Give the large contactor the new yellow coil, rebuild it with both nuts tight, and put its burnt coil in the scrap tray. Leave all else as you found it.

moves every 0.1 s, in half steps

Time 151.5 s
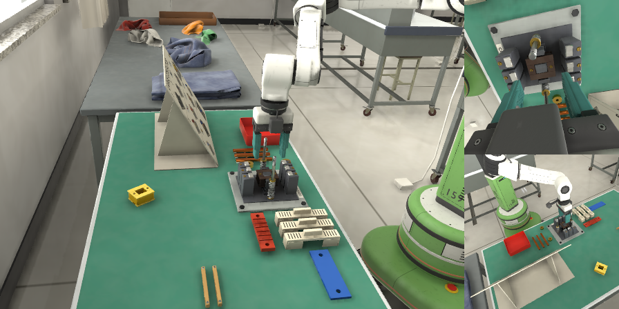C529 R531637487500600500401500485061e566541557

R500566508e502538491
R500562502e501534485
R500554500
R500540500
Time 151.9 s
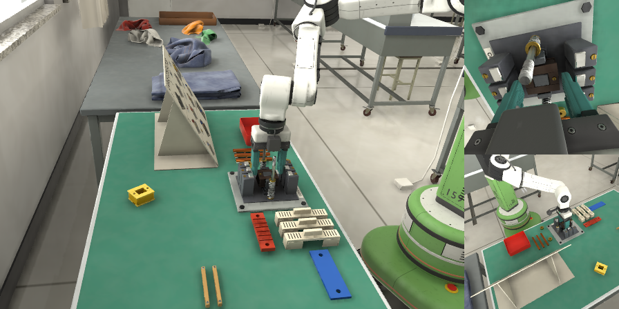C529 R531650488501600500401501485061e567549555

R500522500
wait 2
R500500500500500500460
R500500500500500500460
R502498500500500500460
hold
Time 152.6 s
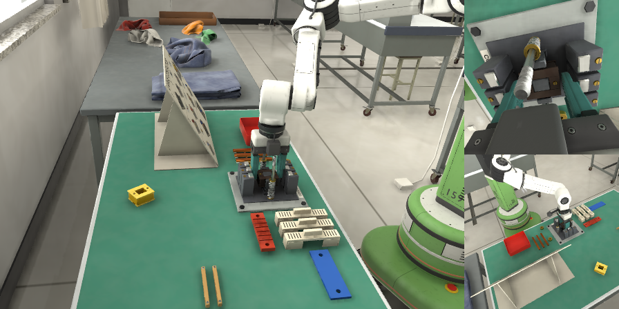C529 R531652488500600500401500485061e567551554

hold
R500500500500500500460
R500500500500500500490
R500500500500500500490
R500500500500500500490
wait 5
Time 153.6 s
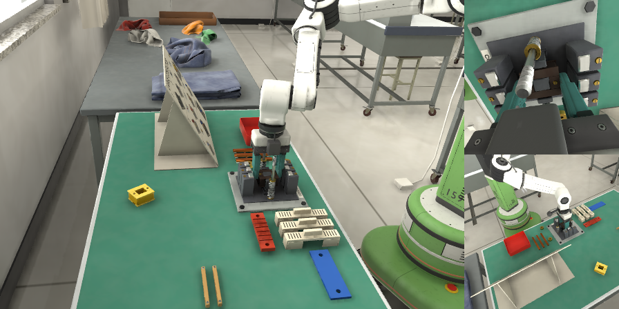C529 R531651488500600500401500485054e567551554

R500478500
R500456500
R500442502
R500440502e497458513
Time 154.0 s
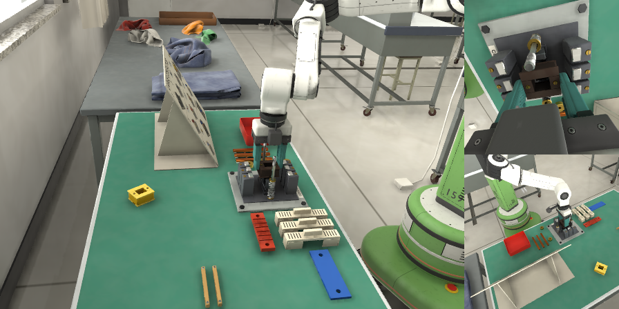C529 R531643488500600500401500485054e567547557

R500438500e496458507
R500438500500500500500e498460509
R501438504e501458514
R500436510e505456519
